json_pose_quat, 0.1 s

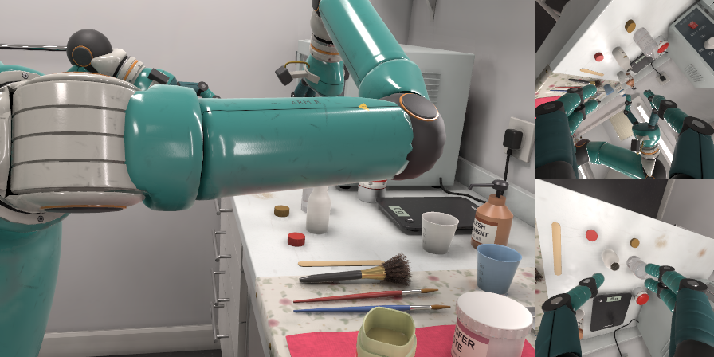R 608 -149 197, 26 25 -93, 45 82 35, 56, tips 0 -38 146, 12 36 147, -12 36 147. L 503 -4 200, 55 -67 -50, 80 24 55, 77, tips 0 48 146, 12 -47 147, -12 -47 147. Camera -157 -589 384, 78 55 -30, 58 -81 5
{"right": {"position": [0.608, -0.149, 0.197], "rotation": [0.095, 0.252, 0.950, 0.157], "gripper": 0.056, "thumb": [0.000, -0.038, 0.146], "index": [0.012, 0.036, 0.147], "middle": [-0.012, 0.036, 0.147]}, "left": {"position": [0.503, -0.004, 0.200], "rotation": [0.497, 0.613, 0.612, -0.048], "gripper": 0.077, "thumb": [0.000, 0.048, 0.146], "index": [0.012, -0.047, 0.147], "middle": [-0.012, -0.047, 0.147]}}

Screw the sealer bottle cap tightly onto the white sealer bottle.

{"right": {"position": [0.633, -0.107, 0.178], "rotation": [0.060, 0.149, 0.984, 0.080], "thumb": [0.000, -0.037, 0.146]}, "left": {"position": [0.510, -0.017, 0.172], "rotation": [0.453, 0.502, 0.726, -0.121], "gripper": 0.078}}
